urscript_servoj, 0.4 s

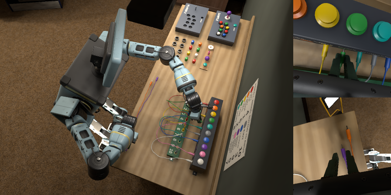R joints 137 41 -119 137 -91 90 3, 338 -243 50, 0 -37 -93, -100 0 0, 20. L joints 124 11 -108 61 -91 61 -127, 700 68 64, 38 -7 -92, -1 -100 7, 11. Torso joints 401. Base. Camera 612 -593 1396, -18 45 -87, 93 36 -1
servoj([2.3830, 0.7203, -2.0813, 2.3991, -1.5860, 1.5792, 0.0465]) # right
rq_move(209) # right
servoj([2.1580, 0.1875, -1.8880, 1.0581, -1.5907, 1.0642, -2.2115]) # left
rq_move(230) # left
set_torso([0.401])
set_base([0.000, 0.000, 0.0000])

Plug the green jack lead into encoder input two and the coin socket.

servoj([2.3803, 0.7206, -2.0830, 2.3882, -1.5871, 1.5774, 0.0351]) # right
servoj([2.1209, 0.1168, -1.8652, 0.8756, -1.5596, 1.0704, -2.3265]) # left
rq_move(254) # left
set_base([0.000, 0.000, 0.0002])
